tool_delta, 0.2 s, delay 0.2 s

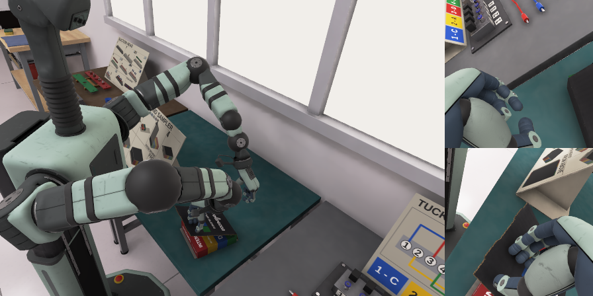R -44 699 563, -19 95 -24, -47 12 87, 27, tips 13 20 104, 17 59 105, 3 59 105, -10 60 102. L 105 707 686, -26 97 -6, -78 -17 60, 5, tips 14 -26 89, 15 -50 90, 5 -37 61, -8 -34 55. Base. Camera 1689, 3 59 81, 100 -6 0

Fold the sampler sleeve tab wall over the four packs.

R517511530505487502501t500500500i501501501m500500500r500501500 L484483573510497546505t500503502i499495502m500500502r500500502 B500500500
